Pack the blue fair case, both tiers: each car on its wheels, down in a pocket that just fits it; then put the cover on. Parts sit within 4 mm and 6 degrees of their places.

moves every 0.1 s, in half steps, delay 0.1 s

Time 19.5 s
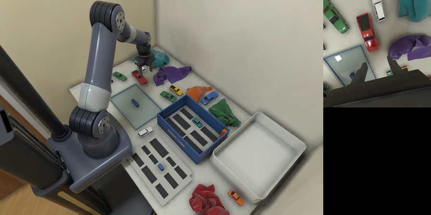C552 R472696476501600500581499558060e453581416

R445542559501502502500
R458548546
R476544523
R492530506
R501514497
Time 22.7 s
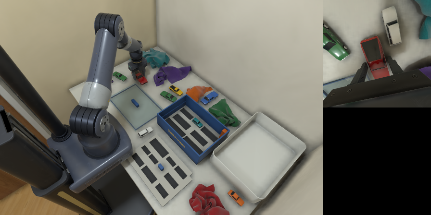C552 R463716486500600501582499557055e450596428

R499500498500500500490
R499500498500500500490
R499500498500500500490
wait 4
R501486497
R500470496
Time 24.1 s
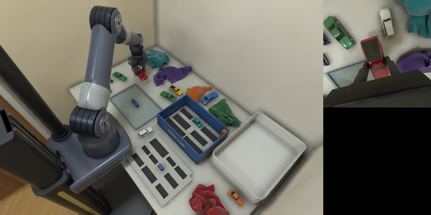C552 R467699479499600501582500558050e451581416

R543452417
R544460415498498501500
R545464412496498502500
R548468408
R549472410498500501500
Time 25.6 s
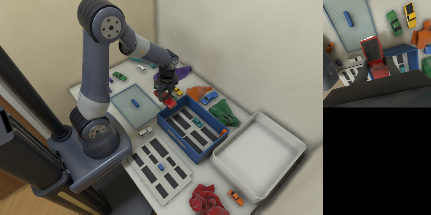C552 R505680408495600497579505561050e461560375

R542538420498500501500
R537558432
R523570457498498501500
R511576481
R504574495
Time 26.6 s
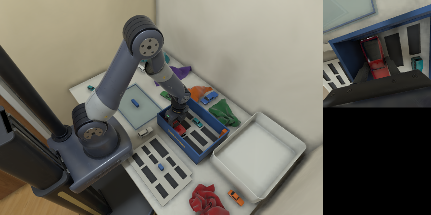C552 R516710388494600495578508562050e486575376

hold
hold
hold
R497498499
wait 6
R496502497500500500504
R495506496
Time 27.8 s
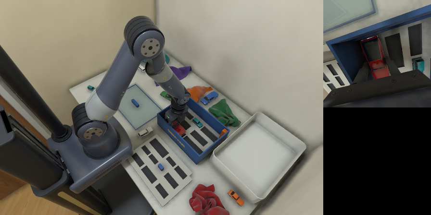C552 R515710388494600495578508562050e486575376

R497510495
R499510498
R500512500
R500510500
R499506498
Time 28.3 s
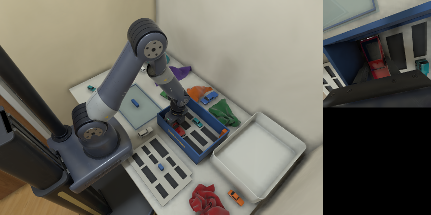C552 R515714387494600495578508562050e489577377

R499502498502500499490
hold
R500504500500500500510
R500504500499500503504
hold
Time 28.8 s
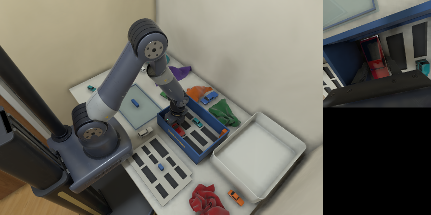C552 R515714388494600495578508562054e489577377

hold
hold
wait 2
R499488498
R499476498
R499464498
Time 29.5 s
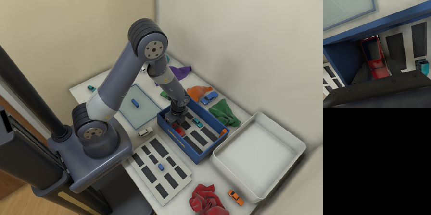C552 R515712387494600495578508562054e489577377

R500452500
R497430504
R489414510
R472416530501498497500
R455430552501496497500
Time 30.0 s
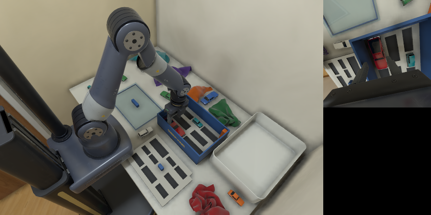C552 R513693391495600496578507562054e472565372

R441452568500496500500
R435472576501494502495
R433486581503494501500
R432492582502494499500
R432498582502494499500
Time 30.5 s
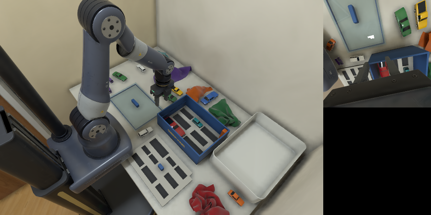C552 R497685410496600496575506566049e460561376

R433502581504494500500
R433506581504494500500
R432508582502494499500
R432510582502494499500
R433510581503494501500
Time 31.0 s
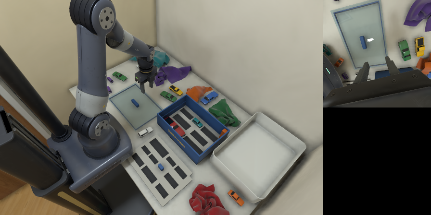C552 R476686434498600497571504570049e451562388

R432512582503494501500
R433514581502494499500
R433516581504494498500
R433518579504494500500
R433520581503494501500
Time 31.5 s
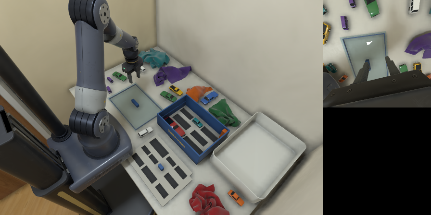C552 R457690457499600499567502575049e444568402

R433522581502494499500
R436524577502494499500
R434526578503494501500
R437530575503496501500
R441536573502496499500
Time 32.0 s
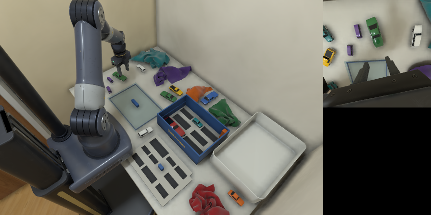C552 R439697479499600499563501578049e436580418

R447548563502494499500
R459556548
R479548524
R495534507
R502516499
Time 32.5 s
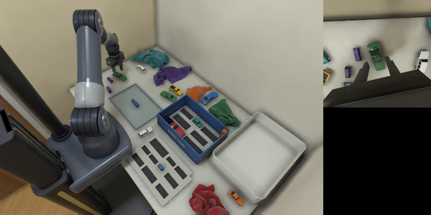C552 R429710490500600500561500580049e431593429

R501504497
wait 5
R501498497
R503498496
hold
hold
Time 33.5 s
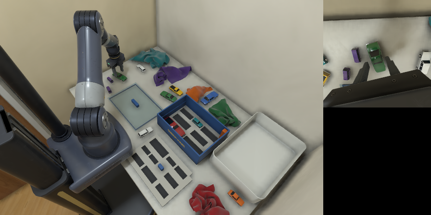C552 R430710490500600500561500580049e431593429

hold
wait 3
R499508498502498499500
R496516497
R498522496
R501524497
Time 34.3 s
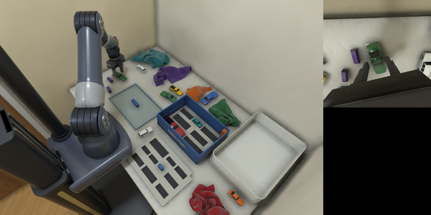C552 R429714490500600501560499580049e431595430

R502520499
R499512498
hold
hold
R502498499500500500460
R502500499500500500460
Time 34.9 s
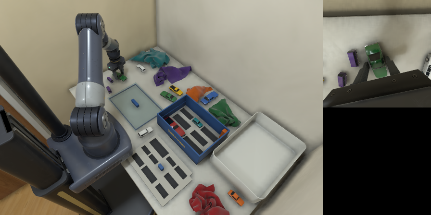C552 R429717490500600501560499580049e431597431

R501500497500500500460
R499498498500500500461
hold
hold
hold
R501484497
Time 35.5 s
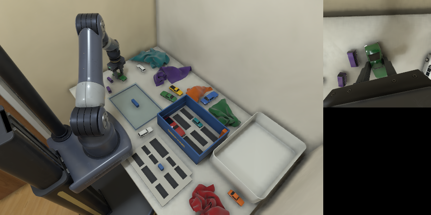C552 R429717490500600500560500580039e431597431

R503466496
R510440488
R522422477500502500500
R540420459500504500500
R556434442500504500500
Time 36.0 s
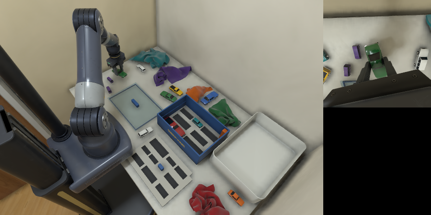C552 R432705488500600501560499580039e432588425

R569446433500506500500
R572456430500506500500
R575464426500506500500
R576470425497506499500
R578476424497506499500
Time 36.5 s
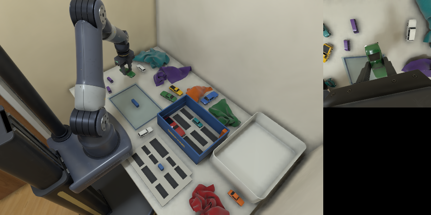C552 R450691470500600502564499577039e441573410

R578480424500506500500
R579482422500506500500
R579484422499506498500
R577486423499506498500
R578488424499506498500
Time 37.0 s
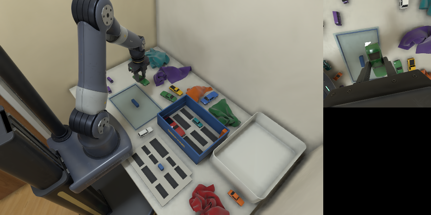C552 R472686449500600501569499573039e450565396

R578490424499506498500
R578494424500506500500
R578496424500506500500
R578498424497506499500
R580500423497506499500
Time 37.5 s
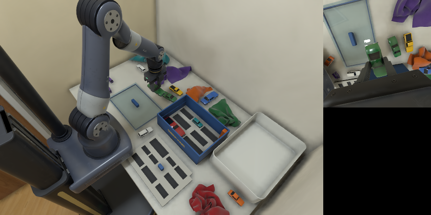C552 R494684429500600501573499568039e458562384

R580502423499506498500
R578508424499506498500
R579514426500506500500
R576528430500506500500
R568542436499506498500
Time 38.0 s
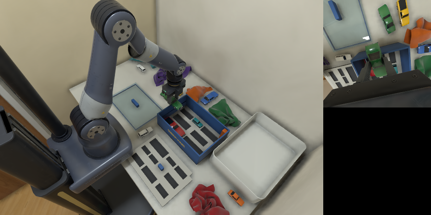C552 R516686408500600501577499564039e469564376

R545558457
R522570477
R508576494
R502572499
R498556501
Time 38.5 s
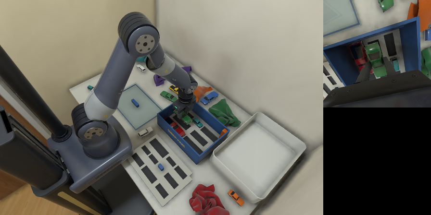C552 R527705398500600500578499562039e487576378

R497536499
R499516498
R499504498
hold
hold
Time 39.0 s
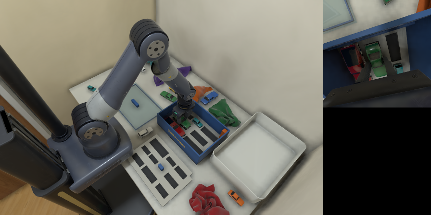C552 R526712398501600500578499562039e490579380

hold
hold
hold
R498498501
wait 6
R499498498501500502505
hold
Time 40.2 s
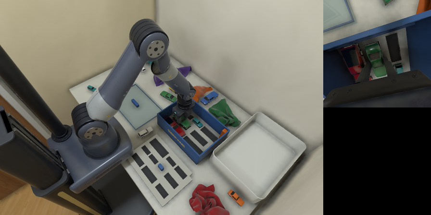C552 R526712398501600500578499562039e489579380

R499500498501500502500
R497500499503500501500
R497502499
R499506498
R500510500
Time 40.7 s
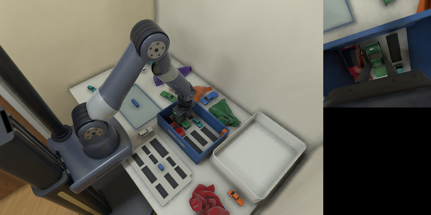C552 R526712398499600502578499562039e490579380

R500510500
R499506498
R499502498500500500510
R499504498500500500506
R499502498
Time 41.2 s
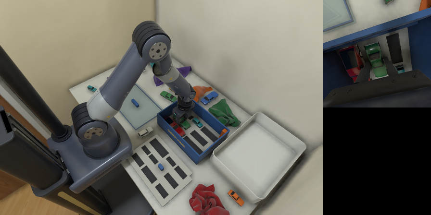C552 R526715398499600502578499562045e491581380

hold
hold
hold
R497486499
R494470501500502500500
R482446505500504500500
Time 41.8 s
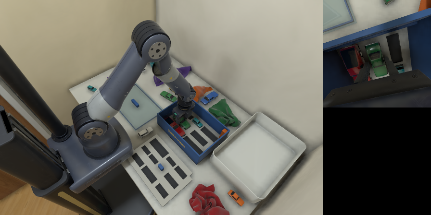C552 R526711398499600502579499561045e489578379

R469428509500504500500
R449422515500508500500
R431428519498512501500
R420440523498512501500
R413452527501512502500
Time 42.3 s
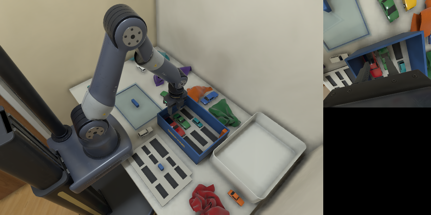C552 R510692403500600501584500555045e469564376

R407466529501514502500
R403474529500516500500
R401482530500516500500
R403490529501516502500
R404494531499516503500
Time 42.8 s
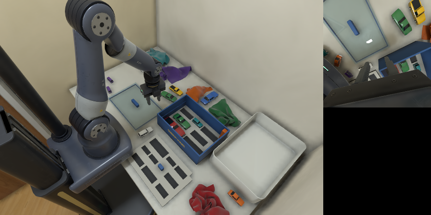C552 R484686411500600501591499542045e451558375

R399496531499516503500
R399502531501514502500
R399504531501516502500
R400506533500516500500
R400510533500516500500
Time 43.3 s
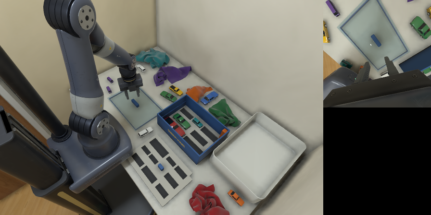C552 R456686420501600501596499528045e440556376

R404512531501516502500
R402514532501516502500
R400518533501516502500
R402522532501516502500
R405524530501514502500
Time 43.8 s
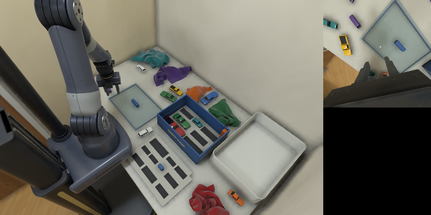C552 R429690429501600500599499512045e430559386

R403528534501514502500
R406536532501514502500
R412544529501514502500
R425554525499512503500
R440562519499510503500
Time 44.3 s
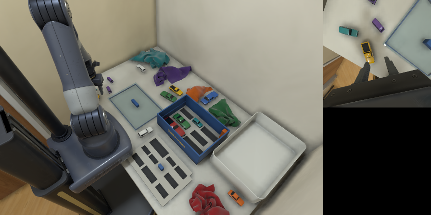C552 R406700436501600500600499501045e419565397

R465552511501506502500
R487534505
R498518501
hold
hold
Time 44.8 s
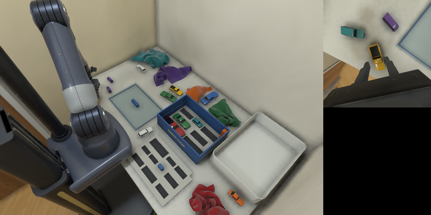C552 R399710438500600500600500497045e411573407

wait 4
R502500499
hold
hold
R502508499
R504518498501502502500
R504524498
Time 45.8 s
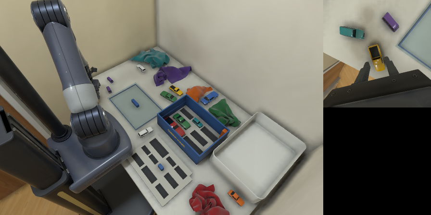C552 R399711438500600500600500497045e411574408

R501526497
R499520498
R502512499
hold
hold
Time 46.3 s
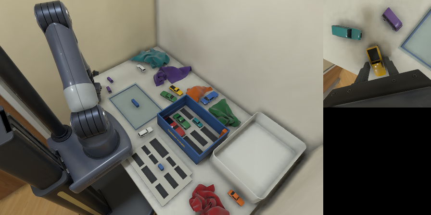C552 R400717438499600500600501496045e410578412

R499498498
R499500498500500500460
R501500497500500500460
R502500499500500500460
R502498499500500500466
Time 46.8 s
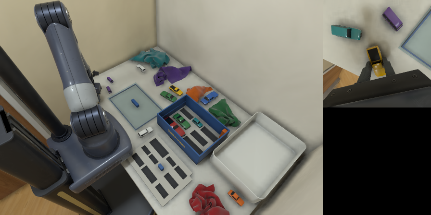C552 R400717438499600500600501496035e410578412

hold
hold
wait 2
R501486497
R503468496
R512444494500498500500
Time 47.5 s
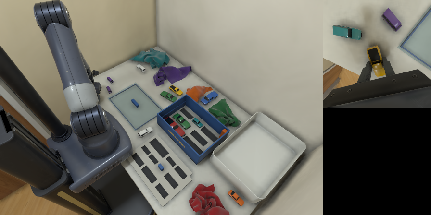C552 R400714438499600500600501496034e411576410

R526426489500496500500
R549424477500494500500
R570436466500490500500
R586450461500488500500
R589462459499488498500
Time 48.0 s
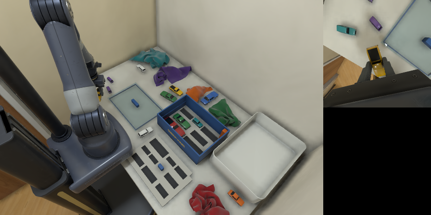C552 R415696431499600501600501504034e424562392

R593470457499488498500
R595476456499488498500
R596482455499486498500
R596486455499486498500
R596488455499486498500
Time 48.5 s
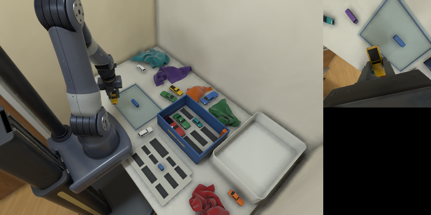C552 R438690421499600500599501515034e434557381

R598490455499486498500
R598494455499488498500
R597496457501488497500
R599496456501486497500
R599498456499486498500
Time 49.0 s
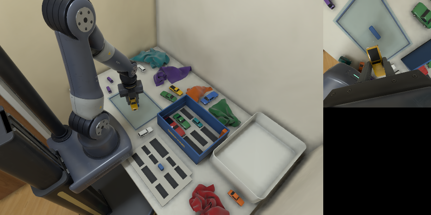C552 R468688408499600501596500528034e445556372

R599500456499486498500
R601500455499486498500
R598502455499486498500
R599504456499486498500
R601506455499488498500
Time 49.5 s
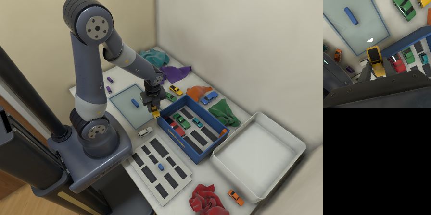C552 R495688395499600501591500541034e457558370

R599508456499488498500
R599510456498486496500
R597512457499486498500
R597516457499486498500
R595522458499488498500
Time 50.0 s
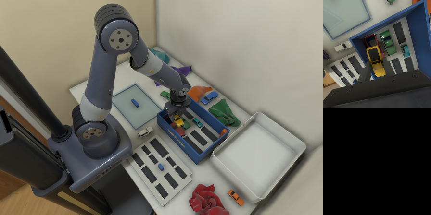C552 R519690385500600501586500551034e470563367

R587528463499490498500
R575532466499490498500
R564536472499490498500
R557544475499492498500
R544552480499494498500
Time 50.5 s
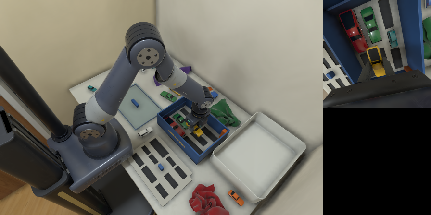C552 R540699375500600500580500559034e487573364

R532558484500496500500
R518548491
R507534496
R502516499
hold
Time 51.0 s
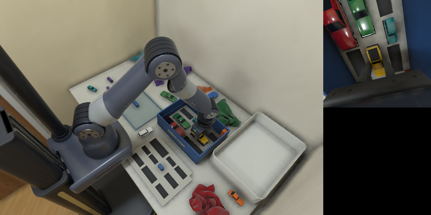C552 R547712372500600500579500561034e499584364

hold
hold
hold
R496498500
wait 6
R497500499500498500504
R499502498
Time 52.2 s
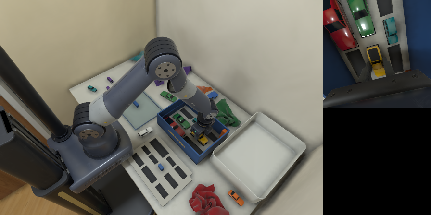C552 R547712372500600500579500561034e499583364

R499506498
R499510498
R498512501
R500510500
R500506500
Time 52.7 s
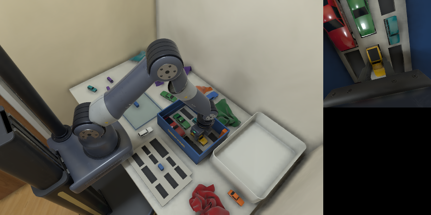C552 R546715372500600500578500562034e501585364

R499502498499500498510
R499502498499500498505
hold
hold
hold
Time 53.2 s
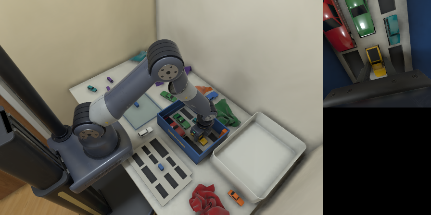C552 R547715372501600500579500562039e501586364

hold
R498484501
R498468501
R502444508500506500500
R506426521500514500500
R515420542500528500500
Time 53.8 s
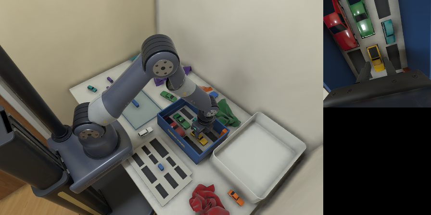C552 R547706374501600500581499559039e497581364

R522426561500542500500
R528442578502552499500
R531460587503560501500
R535476595501564502500
R536488596500564500515
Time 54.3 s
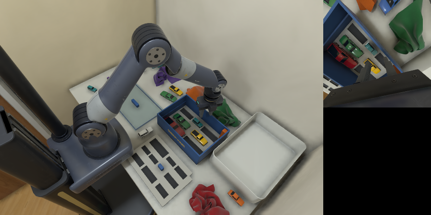C552 R555690396500600500599500511039e492579374

R535500595502564499500
R536506596502566499500
R535514595500566500500
R534520593502564499500
R534530593502564499500
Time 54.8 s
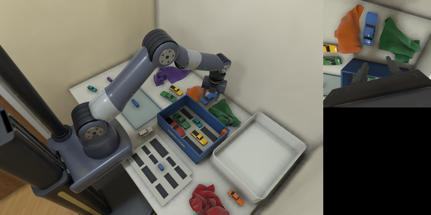C552 R565693423500600500587500451054e499593388

R531540587502560499500
R525552570502548499500
R518560549502536499500
R509552527502520499500
R503534505
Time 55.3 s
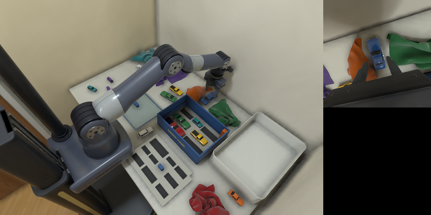C552 R571707440500600500561500421054e505614398

R501514497
hold
R499500498
hold
hold
